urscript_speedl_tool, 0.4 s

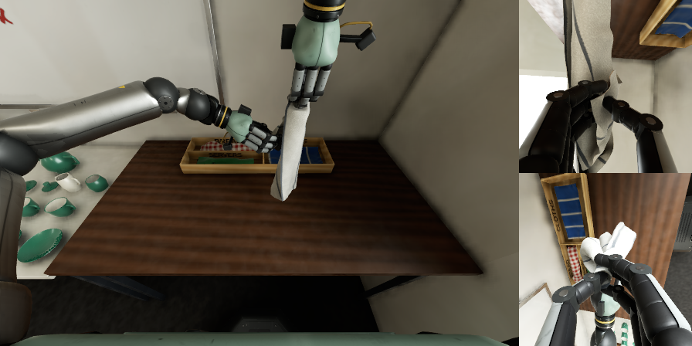R 95 163 398, 0 97 25, 0 25 -97, 0, tips 0 -5 144, 23 -5 143, 0 12 150, -23 -3 143. L 43 306 433, 88 47 0, 0 -1 100, 0, tips 0 5 141, 23 -7 144, 0 -13 146, -23 -6 144. Base. Head 0 46. Camera 615, 0 72 69, 100 0 0

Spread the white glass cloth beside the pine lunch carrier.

speedl(in_tool([0.000, 0.000, 0.000, 0.00, 0.00, 0.00]), a=5) # right
rq_move(255) # right
set_thumb([0.000, 0.000, 0.000]) # right
set_index([0.000, 0.000, 0.000]) # right
set_middle([0.000, 0.000, 0.000]) # right
set_ring([0.000, 0.000, 0.000]) # right
speedl(in_tool([0.000, 0.000, 0.000, 0.00, 0.00, 0.00]), a=5) # left
rq_move(255) # left
set_thumb([0.000, 0.000, 0.000]) # left
set_index([0.000, 0.000, 0.000]) # left
set_middle([0.000, 0.000, 0.000]) # left
set_ring([0.000, 0.002, 0.001]) # left
set_base([0.000, 0.000, 0.000])
set_head([0.00, 0.00])
